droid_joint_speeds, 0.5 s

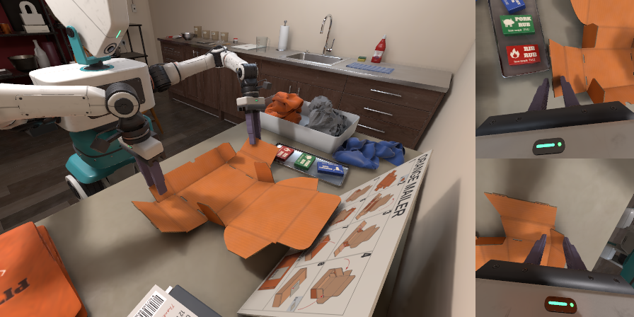R joints 119 31 -109 100 -64 77 -24, 447 -100 71, 1 10 -99, -100 5 0, 44. L joints 124 67 -120 104 -76 62 -147, 526 303 65, 36 -26 -90, -5 -96 26, 30. Torso joints 207. Base. Camera 904 -347 495, -48 67 -57, 81 59 2

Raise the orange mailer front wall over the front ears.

[0.08, 0.00, 0.06, -0.05, 0.09, 0.12, -0.03, 0.66, 0.20, 0.02, -0.04, 0.02, 0.07, 0.18, 0.11, 0.77, 0.000, 0.000, 0.000, 0.000]
